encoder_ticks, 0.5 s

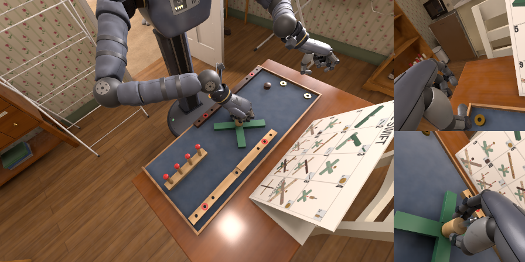R joints 59 38 -80 104 47 -53 30, 522 -60 73, 0 1 -100, 76 65 0, 23, tips 13 28 124, 24 66 125, 6 67 125, -10 43 56, -22 42 51. L joints 34 39 -44 112 -1 -91 86, 588 260 141, 36 3 -93, -71 -64 -29, 22, tips 16 -21 107, 17 -72 108, 6 -43 74, -10 -40 66, -21 -39 59. Torso joints 678. Base. Camera 811 -358 659, -50 19 -85, 55 82 -14
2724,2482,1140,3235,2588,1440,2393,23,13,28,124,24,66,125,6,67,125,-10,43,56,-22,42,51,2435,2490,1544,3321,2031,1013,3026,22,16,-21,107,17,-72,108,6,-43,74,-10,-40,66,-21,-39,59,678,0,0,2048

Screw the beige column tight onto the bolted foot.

2674,2444,1176,3269,2414,1288,2662,8,20,60,111,21,49,120,6,52,119,-10,42,56,-21,42,51,2436,2489,1543,3320,2031,1013,3026,22,16,-21,107,17,-73,108,6,-43,73,-10,-40,66,-21,-39,58,678,0,0,2048
